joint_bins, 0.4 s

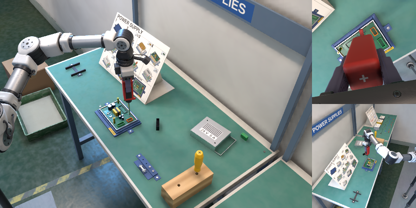R joints -55 106 82 90 74 98 -21, 770 73 204, 1 0 -100, -29 -96 0, 42. Torso joints 620. Base. Camera 374 -879 1094, 35 62 -70, 87 -49 0

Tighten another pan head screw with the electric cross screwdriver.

128 131 126 127 125 130 121 74 128 128 128 128
